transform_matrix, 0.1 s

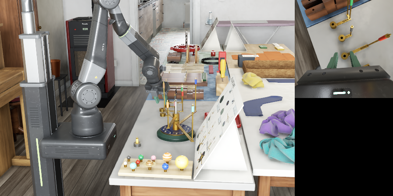R 384 228 832, 18 47 -86, 94 -35 0, 37. Camera 566 -1750 1435, -12 95 -28, 99 12 -2
matrix: 0.302 0.937 0.176 0.384 0.810 -0.349 0.470 0.228 0.502 0.001 -0.865 0.832; gripper: 0.037

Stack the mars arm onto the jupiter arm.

matrix: 0.302 0.937 0.176 0.384 0.810 -0.350 0.470 0.229 0.502 0.001 -0.865 0.828
